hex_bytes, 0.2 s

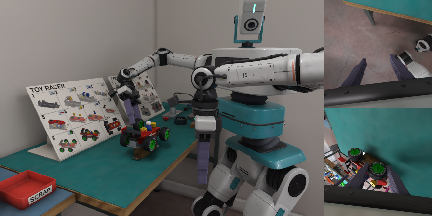R -109 302 997, 28 73 -62, 40 50 77, 56. L 111 320 608, 0 100 0, 12 0 99, 73. Base. Camera 392, 0 22 97, 100 -1 0

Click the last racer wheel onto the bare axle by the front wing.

857871897800800800A4B8008008008008008006ED800800800
